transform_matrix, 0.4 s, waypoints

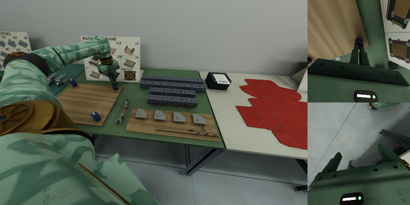R 341 -457 208, 0 -1 -100, 0 100 -1, 110. L 418 623 71, 1 0 -100, 100 4 1, 6. Base. Head 42 46. Camera 179 54 449, 51 47 -72, 67 -74 0
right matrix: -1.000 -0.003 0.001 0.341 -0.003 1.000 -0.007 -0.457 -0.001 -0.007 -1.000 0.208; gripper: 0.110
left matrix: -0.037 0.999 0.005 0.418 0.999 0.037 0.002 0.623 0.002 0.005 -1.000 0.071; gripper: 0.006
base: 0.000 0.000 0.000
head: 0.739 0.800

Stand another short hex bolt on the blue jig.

right matrix: -1.000 -0.002 0.000 0.341 -0.002 1.000 -0.001 -0.457 0.000 -0.001 -1.000 0.207
left matrix: -0.045 0.999 0.006 0.418 0.999 0.045 0.002 0.623 0.002 0.006 -1.000 0.067; gripper: 0.000
head: 0.737 0.799
